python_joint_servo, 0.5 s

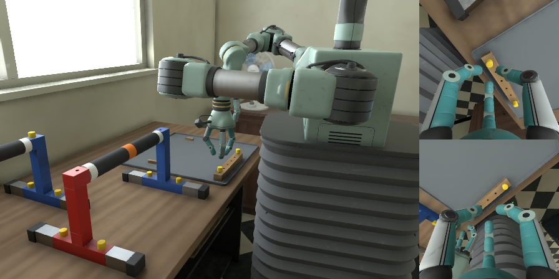R joints 120 57 -118 133 -107 92 36, 359 -259 980, 0 1 -100, -99 -15 0, 30, tips 0 -23 147, 20 11 147, -20 11 146. L joints 92 -4 -99 102 -119 98 68, 360 -110 904, 0 1 -100, 99 -15 -1, 30, tips 0 23 146, 20 -11 147, -20 -12 147. Torso joints 351. Base. Camera 148 863 1280, 24 -92 -32, -97 -26 2
right.servo_j([2.094, 0.991, -2.061, 2.329, -1.872, 1.608, 0.620])
right.gripper.move(0.030)
right.move_thumb(0.000, -0.023, 0.147)
right.move_index(0.020, 0.011, 0.147)
right.move_middle(-0.020, 0.011, 0.146)
left.servo_j([1.611, -0.065, -1.720, 1.787, -2.082, 1.705, 1.180])
left.gripper.move(0.030)
left.move_thumb(0.000, 0.023, 0.146)
left.move_index(0.020, -0.011, 0.147)
left.move_middle(-0.020, -0.012, 0.147)
torso.move(0.351)
base.move(0.000, 0.000, 0.000)

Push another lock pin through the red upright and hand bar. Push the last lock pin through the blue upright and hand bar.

right.servo_j([1.851, 1.178, -2.161, 2.378, -2.174, 1.498, 0.905])
right.move_index(0.020, 0.011, 0.146)
left.servo_j([1.560, -0.078, -1.758, 1.768, -2.125, 1.666, 1.198])
left.move_thumb(0.000, 0.024, 0.147)
torso.move(0.352)
